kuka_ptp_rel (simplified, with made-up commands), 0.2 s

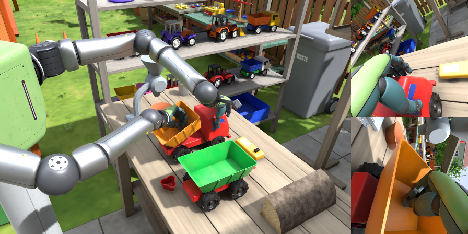R joints 70 -17 -90 63 79 -24 -61, 472 389 118, 53 47 -70, -54 83 15, 0, tips 12 58 117, 20 40 118, 2 48 124, -12 51 122, -28 53 109. L joints 94 50 -110 80 -128 91 -66, 618 473 138, 4 16 -99, -19 -97 -17, 61, tips 15 -8 125, 21 -84 126, 4 -84 125, -12 -88 122, -26 -91 108. Camera 778 -416 731, -31 77 -55, 93 38 0

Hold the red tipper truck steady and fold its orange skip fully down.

R: PTP_REL {A1 -0.50, A2 -2.84, A3 0.22, A4 -5.24, A5 2.09, A6 -3.01, A7 -0.18}
R: SET_index({index_x -0.5, index_y -0.9, index_z -0.2})
R: SET_middle({middle_x 0.5, middle_y -0.9, middle_z -0.4})
L: GRIP(59.9)
L: SET_ring({ring_x -0.4, ring_y 1.1, ring_z -0.4})
L: SET_little({little_x 0.4, little_y 4.0, little_z 0.2})
